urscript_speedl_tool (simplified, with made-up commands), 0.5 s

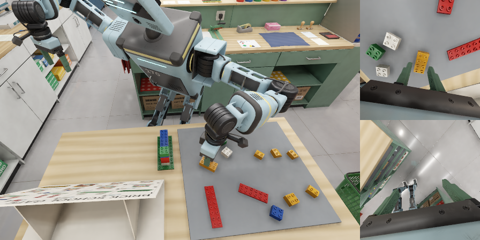R -534 405 702, 0 100 0, -87 0 49, 110. L 111 565 333, -1 100 0, -51 -1 -86, 41. Base. Camera 625, 0 73 68, 100 0 0

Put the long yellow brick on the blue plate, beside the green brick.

right: speedl(in_tool([0.000, 0.000, 0.000, 0.00, 0.00, 0.00]), a=5)
right: rq_move(0)
left: speedl(in_tool([0.000, 0.005, 0.038, 0.00, 0.00, 0.00]), a=5)
left: rq_move(161)
set_base([0.000, 0.000, 0.000])
